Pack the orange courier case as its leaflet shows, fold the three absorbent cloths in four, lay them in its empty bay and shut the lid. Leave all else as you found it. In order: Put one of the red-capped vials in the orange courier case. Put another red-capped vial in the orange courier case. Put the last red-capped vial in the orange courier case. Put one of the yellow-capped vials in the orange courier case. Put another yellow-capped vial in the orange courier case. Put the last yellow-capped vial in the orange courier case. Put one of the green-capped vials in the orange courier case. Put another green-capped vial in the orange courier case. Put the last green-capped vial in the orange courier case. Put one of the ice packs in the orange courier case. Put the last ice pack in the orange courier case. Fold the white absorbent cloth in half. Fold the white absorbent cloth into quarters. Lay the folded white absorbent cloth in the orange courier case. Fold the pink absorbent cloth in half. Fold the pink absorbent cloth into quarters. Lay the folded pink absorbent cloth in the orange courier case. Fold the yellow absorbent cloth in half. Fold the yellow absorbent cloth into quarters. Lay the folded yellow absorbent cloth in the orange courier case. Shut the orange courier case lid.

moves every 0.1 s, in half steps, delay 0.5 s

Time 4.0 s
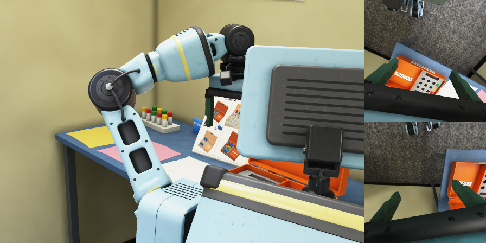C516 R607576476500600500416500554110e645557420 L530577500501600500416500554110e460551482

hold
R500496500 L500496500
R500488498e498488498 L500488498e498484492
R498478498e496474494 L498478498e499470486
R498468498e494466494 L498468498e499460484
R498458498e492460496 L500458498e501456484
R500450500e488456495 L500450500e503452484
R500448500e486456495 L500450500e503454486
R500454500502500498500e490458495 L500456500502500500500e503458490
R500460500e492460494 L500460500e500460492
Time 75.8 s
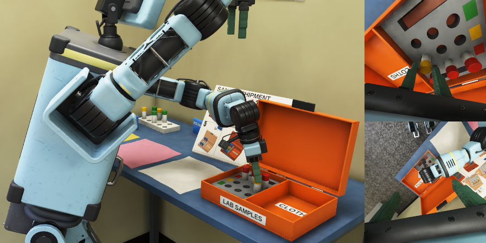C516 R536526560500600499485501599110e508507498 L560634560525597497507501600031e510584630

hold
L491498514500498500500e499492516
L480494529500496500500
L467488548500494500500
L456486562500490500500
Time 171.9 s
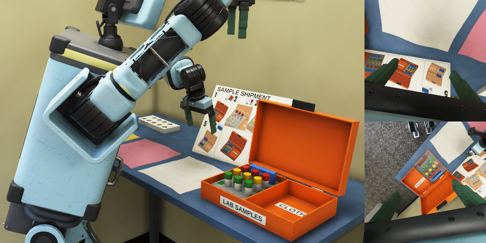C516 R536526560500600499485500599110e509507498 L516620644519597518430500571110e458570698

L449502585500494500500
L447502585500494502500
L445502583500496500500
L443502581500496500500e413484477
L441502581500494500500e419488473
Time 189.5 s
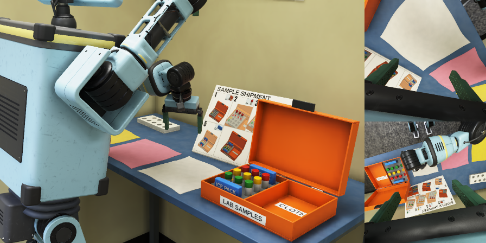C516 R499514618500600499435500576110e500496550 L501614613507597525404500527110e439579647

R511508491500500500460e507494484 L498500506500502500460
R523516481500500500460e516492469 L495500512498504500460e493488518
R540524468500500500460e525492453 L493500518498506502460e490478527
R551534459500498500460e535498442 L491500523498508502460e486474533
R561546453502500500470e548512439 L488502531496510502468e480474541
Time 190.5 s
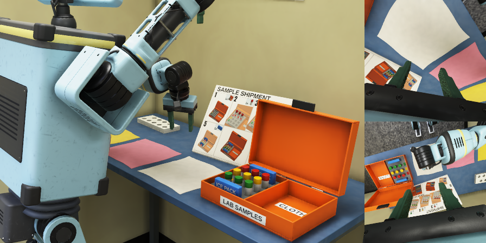C516 R510523609500600500435500576043e508495536 L499614619508597523406499534045e436573655

R530594504 L493508544494518504500
R523592511 L497508544492518504500
R521596515 L504514542492516506500
R519594517 L510516543494516506500
R521594515 L520520539494516506500
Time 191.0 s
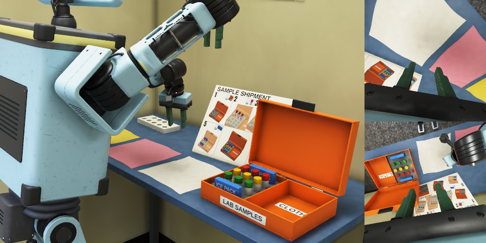C516 R524544601500600500435500576042e520505526 L495616632508598516412499547042e427570666

R521596515 L526524536494516506500
R519596517 L532526530494516504500
R519596517 L537526526494514504500
R519596517 L537528524494514506500
R519594517e507542524 L533528520496514504500
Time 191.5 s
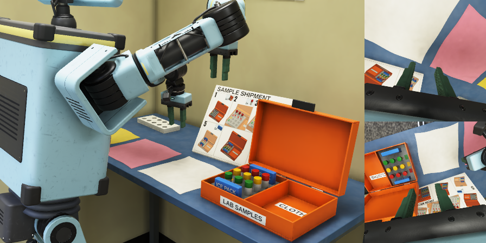C516 R530570605500600500435500576042e527517528 L497620643506600508421499561042e423570669

R519594517e504542526 L527528516496512504500
R519594517e502548526 L521528511496510504500
R519596517e502552530 L516528507498506502500
R521594517500500498500 L512526507
R517590515 L508530504
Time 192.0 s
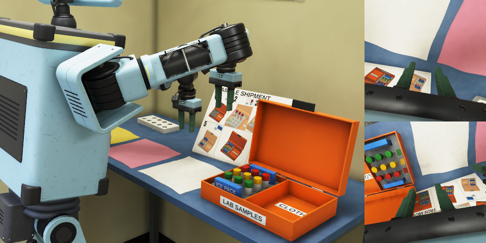C516 R536597610499600500434500575042e530530533 L506627651501600502431500572042e429571663

R513578513 L508526502
R508566508 L506528500
R506558502 L502530500
R504554502 L502528498
R500552502 L502524498
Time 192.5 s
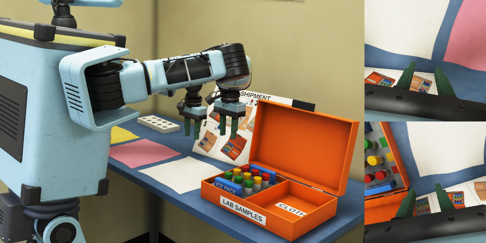C516 R541624614500600500434500575042e530544542 L511635653499600500434500575042e434574657

R500544502 L502520498
R500532500 L500514500
R500518500
hold
L500500500
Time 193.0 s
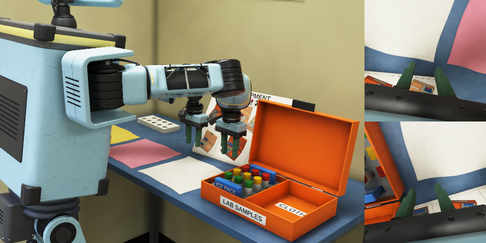C516 R542641616500600500434500575042e529555546 L512643653500600500434500575042e435577654

hold
R500504500 L500502500
R498516500 L502514500
R496528500 L502530500
R496538500 L502538498
R498538502 L502538498
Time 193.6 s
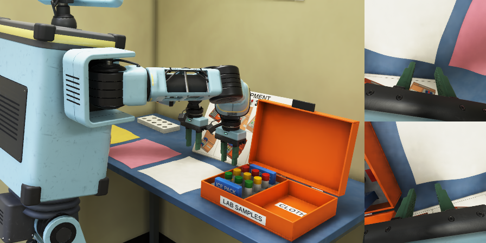C516 R542645616500600500434500575042e528558547 L512645653500600500434500575042e435578653

R498530500 L500530500
R500520500 L500522500
R500516500 L500516500
R498516500 L500516500
hold
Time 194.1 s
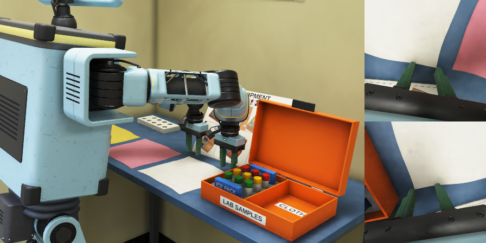C516 R541652616500600500434500575042e527563548 L512652652500600500434500575042e437581649

R500510500
hold
hold
R498508502500500500492 L502506498500502500490
R496506504500500500490 L504506496
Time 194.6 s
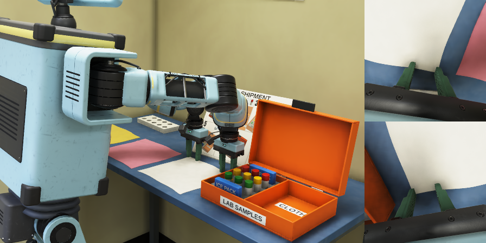C516 R541656616500600500434500575042e526565549 L512656652500600500434500575042e438582647

R496506504500500500492 L504504496
R498506504500500500490 L504504498500498502490
R498506504500500500496 L504504496500498500490
R498506504500500500496 L502504498502500500495
R496506506 L504504498
R496506506500500500490 L504504498500500502494
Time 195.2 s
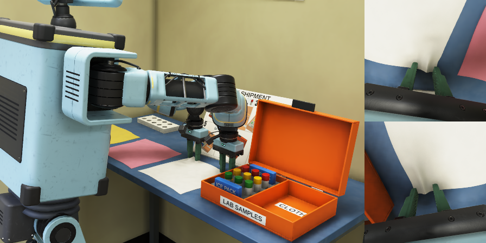C516 R541656617500600500434500575029e526565550 L513656652501600500435501576032e438582646

R496506504 L504504496
R496506504500500502494 L504504496500500500496
R494506506 L504504496
R496506504 L504504496
R496506506500500500495 L504504494500500500495
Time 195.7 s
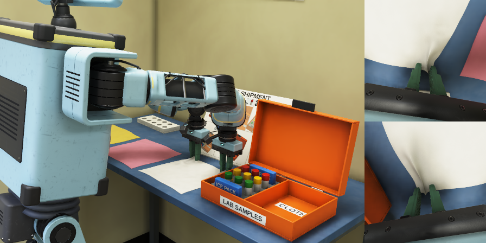C516 R540656618500600500434500575015e525565551 L514656650500600500435500576013e439582644

R496506506 L504504494
hold
L502504498
R498506500
hold
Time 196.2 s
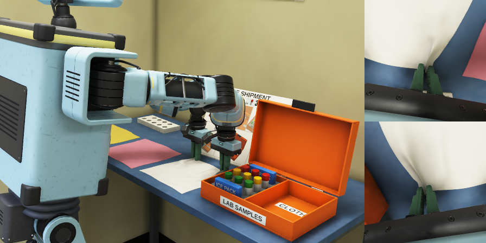C516 R539656619500600500434500575002e524566552 L515656649500600500435500576003e441582642

hold
R494494496502500498500e506480494 L496494496502500498500
R488480491504500494500e515464483 L490480491506500494500
R487468489507500490500 L484468491509500490500
R483464487509500490500 L483466487509500490500
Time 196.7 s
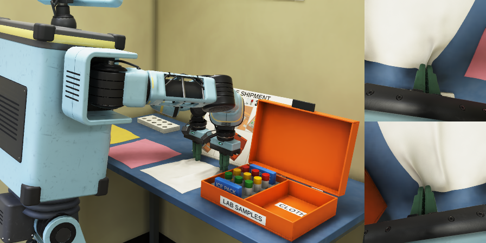C516 R538656620500600500434500575002e524566552 L515656649500600500435500576002e441581641

R481466485508500492500 L481468485506500492500
R481468483506500494500 L481468485506500492500
R481468483506500492500 L481468485506500492500e476488533
R479468483506500492500 L479470485506500492500
R477472483506500492500 L477472483506500492500
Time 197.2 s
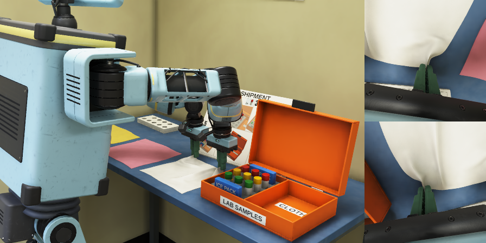C516 R535650617506600505434500575002e528557547 L512650647506600506435500576002e433582653

R477474483506500492500 L477474481506500494500
R477474481506500492500 L477474481508500492500
R475476479506500492500 L475478481508500492500
R473480478506500492500 L473482478506500492500
R473482478507500490500 L473482478506500492500
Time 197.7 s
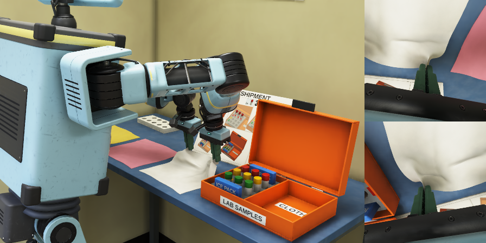C516 R530641613514598512434500575002e531547540 L507641642514598512435501576002e426580662

R471486476507500490500 L471486476508500492500
R471488476508500492500 L471488476509500490500
R469492474508500492500 L471492474509500490500e489498509
R467496474509500490500 L469496474508500492500
R469500474507500490500 L469500474508500492500
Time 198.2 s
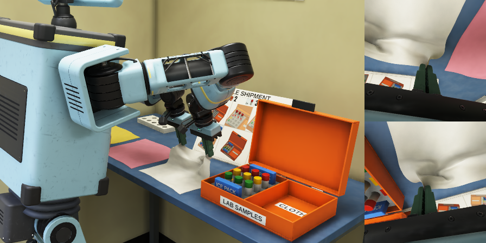C516 R523634607522596519434500575002e532541534 L500634636522596519435500576002e422579667

R469504474507500490500e507528488 L469504474509500490500
R471508476507500490500e507534488 L471508476509500490500
R471514474509500490500e504528498 L471512476509500490500
R471516476509500490500e502524504 L473514476509500490500
R471520476507500490500 L471520478506500492500
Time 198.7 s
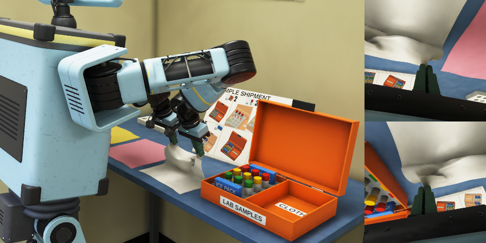C516 R514632600530592526434500575002e533540530 L491632629531591527435500576002e419580668

R475520481509500490500 L475520479508500492500
R475526481508500492500 L475526479508500492500
R475526479506500492500 L477526479509500490500
R477526481507500490500 L477526481509500490500
R479530483509500490500 L479530483506500492500
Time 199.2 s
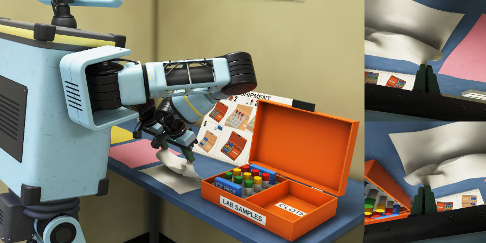C516 R506635593539586533434500575002e534548530 L483635623539586533435501576002e417584668

R479532483506500492500 L481532485506500494500e499518488
R481532485504500494500 L481532485504500494500e501518488
R483532485e488520531 L481532485504500496500
R483532487502500498500e481492559 L483532487502500498500
R486524491e474474571 L487524489502500498500
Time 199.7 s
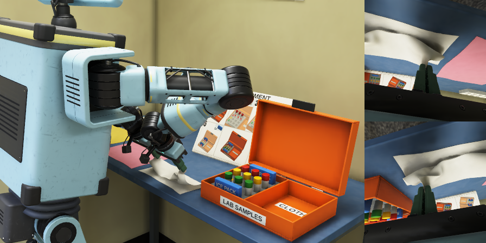C516 R500642588545580540434500575002e533559533 L477643617546580539434500576002e417591664

R492514494e481482545 L492514494
Re493494516
R500500498500500500500
hold
hold
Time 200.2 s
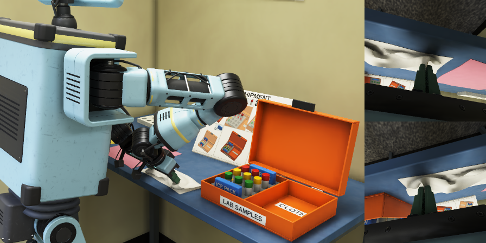C516 R495650584548577542434500575002e528562545 L472651613548577542434500575002e416596661

hold
hold
hold
hold
R506490504498500502500e509494481 L506490504498500502500
R514478509496500504500e518486463 L512478509496500504500
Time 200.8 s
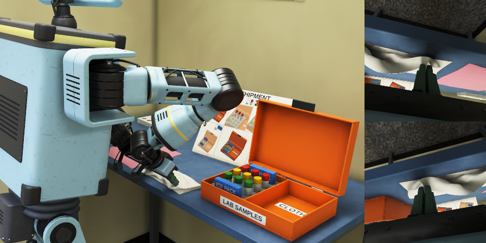C516 R495651584548577542434500575002e528561547 L472651613548577542434500575002e416597661

R519472513496500506500e521480455 L517470513494500506500
R521470515494500508500e521482453 L519470515494500508500
R523468517494500508500e519482453 L523470517494500508500
R523472517494500508500e514482459 L523472517492500508500
R525474519494500508500e508474470 L523474519491500510500
R525478521491500510500 L523478521491500512500
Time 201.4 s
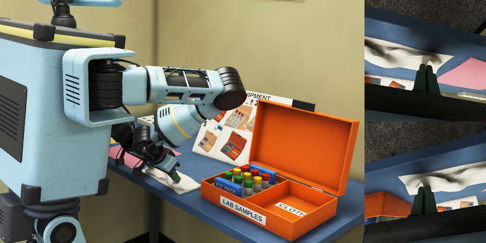C516 R497647585546579540434500575002e531559540 L474647615546579540434500576002e417594663

R527480524491500512500 L525480521491500510500
R527482524491500510500 L527482524491500510500
R527482524491500510500 L529482524491500510500
R529486524489500509500 L529486524491500510500
R529490526491500510500 L529490524491500510500
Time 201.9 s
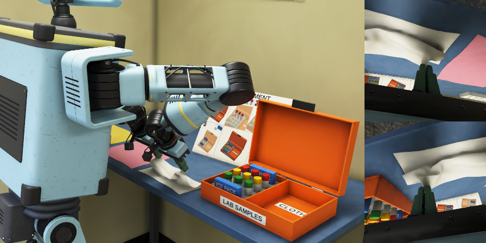C516 R504640591539585534434500575002e534552531 L480640620539586534435500576002e417587666

R528492528491500510500 L529492526491500510500
R531494526491500510500 L529496526491500510500
R531498526493500510500 L529500526492500508500e510486501
R530502528494500508500 L531502526494500508500
R529504526494500508500 L529504526494500508500
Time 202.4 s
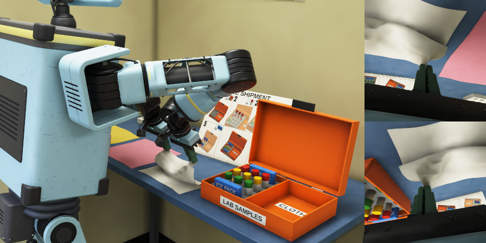C516 R511636597531591527434500575002e534544530 L488636626531591527434500575002e418583668

R527504524496500506500 L527504524494500506500
R521506517496500504500 L521504519496500504500
R511504511 L511502511498500502500
hold
R500500500500500500500
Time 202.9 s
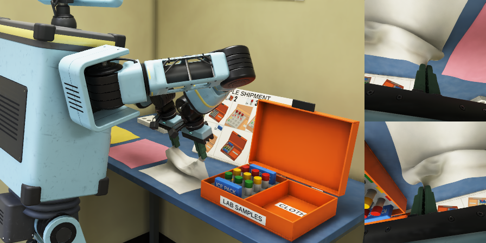C516 R520635605522595520434500576002e533543533 L497636634522596519434500575002e421580667

R500500498
hold
hold
R498500498502496498500e500494498 L498502498502504498500
R496500496506492496500e500494494 L496502496504508494500
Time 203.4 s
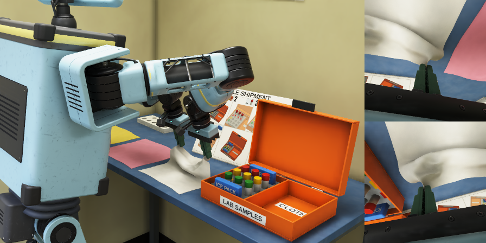C516 R522636607521596518434500575002e532544534 L499636636521596518434500576002e422580667

R496500496508490494500 L494502496504510492500
R494502496508490492500 L494500498507510490500
R494504496508490492500 L494502498507510490500
R494502496508490492500 L494502496505510490500
R492500496508490494500 L494500496505510490500
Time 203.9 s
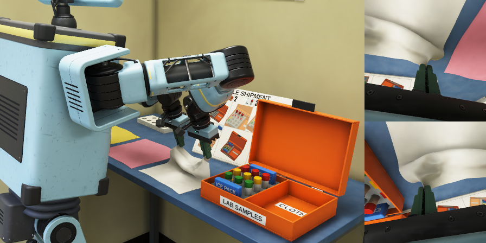C516 R522636607522595521432500573002e533543534 L499637636524595519437501577002e421580667

R492500496508488494500e507516480 L494500496506510492500
R494500498508488492500e507524476 L494502496506510492500
R496502496508490492500 L496502496507510490500
R496500496510490493500 L496500498507512490500
R492502496508490492500 L494502496505512490500
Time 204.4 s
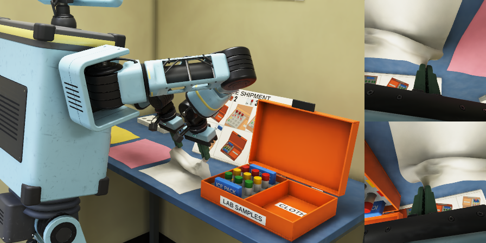C516 R521637606525592531425498566002e534544530 L497637635535592521445502583002e417581670

R494502498508490492500 L494500496505510490500
R496500498508490492500 L494502496507510490500
R494502496508490494500e505520476 L494502496507510490500
R494502496508488494500 L496500496505510490500
R494502494510490493500e504528470 L494502496505510490500e488498507
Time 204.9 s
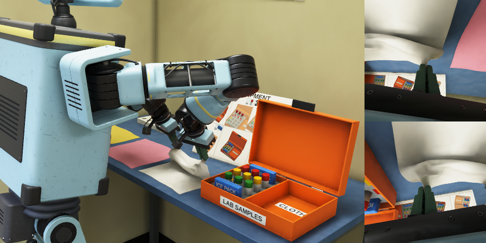C516 R519637605528587541419499558002e535548524 L496637634545587522454502589002e413582672

R492500496510490493500e502530468 L494502496507510490500
R490502493510490495500e500530468 L492502494505510490500
R490502491510490497500e500530466 L488504491503510488500
R491504489512490497500e498532464 L490502491503510488500
R486504493512490497500e496538464 L490504491503510488500
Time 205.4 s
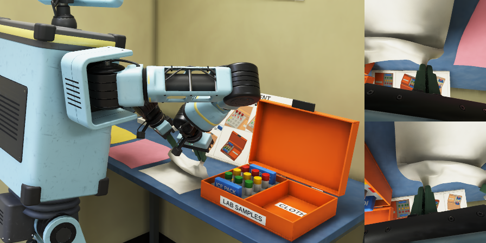C516 R517637604529581551413499550002e536554518 L494637632555581521463501593002e409583674

R476502505512490499500e488568459 L492502494503506490500
R473502508510492501500e477598447 L494504494500504494500
R492502498506494498500e466604434 L496502496500506494500
R513500485504498494500e458594427 L494500498502506494500
R502502492506496494500e449592441 L494502496502504494500
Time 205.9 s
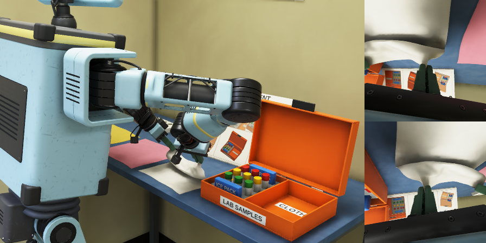C516 R514638602527574562409498541002e536562508 L492638630565574518472501596002e404584676

R492500500508494496500e441592452 L496502494502504492500
R500502494508496496500e433588452 L494502496502506492500
R503506486508496496500e427582452 L492506496500508492500
R497506486510494495500e420576457 L492502494503508490500
R493506488510492495500e428558462 L490504491503508488500
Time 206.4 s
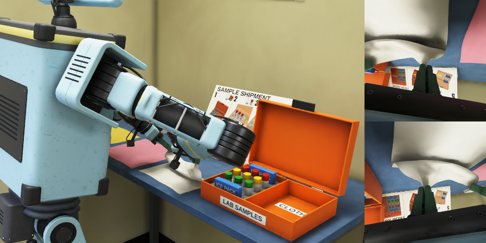C516 R512638601524569568407498535002e526589493 L490638629570569516476501597002e401586677

R493504490510492495500e446534467 L490504491503510488500
R490504491512492495500e460518470 L490504491503510488500
R488506491512492495500e466512470 L489506489503510488500
R487508489512492497500e466512472 L487508487503508488500
R485506487512492497500e464512470 L487506487503508486500
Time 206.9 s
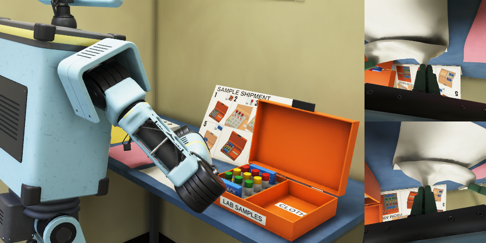C516 R511639598522563575404498530002e507609481 L488639627577562512483501599002e396589677

R483508485514492497500e460510470 L483508485501508486500
R481508483514494497500e460506468 L481508485501506486500
R481510481514494497500e460504470 L481510483501504486500
R479512481514494497500e462502470 L479512483501506486500
R481510483512496497500e469500474 L479510485501506486500
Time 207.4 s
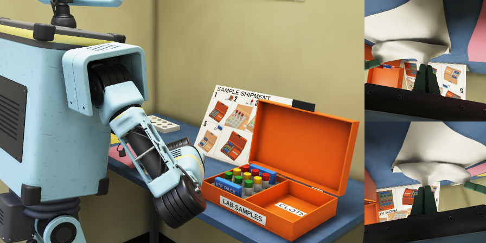C516 R508641595518553583402499522002e496613473 L485641624585552507492500600002e389593677

R483508485510496499500e475498479 L483510487501504488500
R489508489508496498500 L489508489500502492500
hold
hold
L500500500
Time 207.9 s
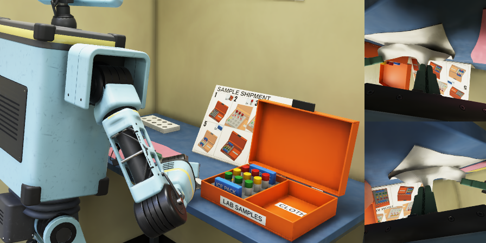C516 R502643590515541590401500517002e486614464 L479643620591541502497500600002e381599675

hold
hold
R496502496 L494502496
R492504492 L488506493
R491506487 L486508493
R491508487 L486508491
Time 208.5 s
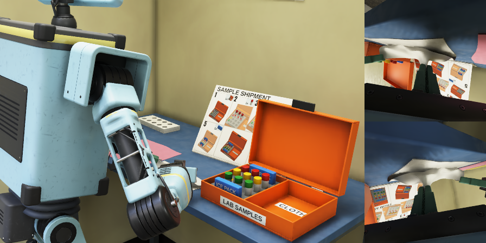C516 R501644589514538592401500515002e484614463 L477644618593538502498500600002e379601674

R491508487 L486508491
R491506489 L486506491
R491506489 L486506491
R493506490 L488506493
R494504494 L492504498
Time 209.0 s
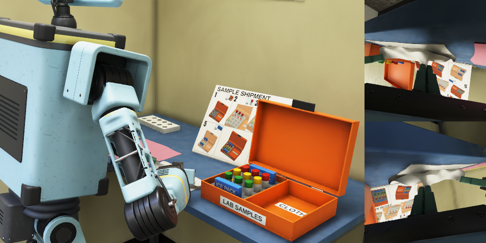C516 R499646586514538592401500515002e482613461 L474646616593538502498500600002e377602673

hold
hold
hold
R500500500500500500512 L500500498500500500511
hold
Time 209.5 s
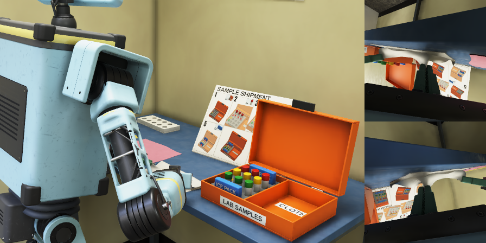C516 R497647584514538592401500515002e479612458 L471647615593538502498500600002e375604672

hold
hold
R500498494 L496498500
R499494486 L486494501
R495490478 L476490501
R494488474 L472488498
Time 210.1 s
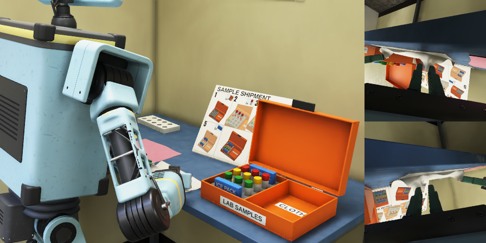C516 R497647584514538592401500515014e479613458 L471647615593538502498500600013e375604672

R496484474 L474484498
R497480478 L478478501e487486511
R499468486 L486468501e493482514
R498456494 L494456500e499482512
R498454498 L498454500
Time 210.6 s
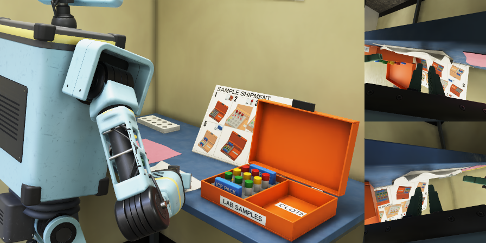C516 R496645580514538592401500515014e478609454 L467645615593538502498500600013e371603673

R500464500 L500466500
R500478500 L500480498
L500490500
R500498500
hold
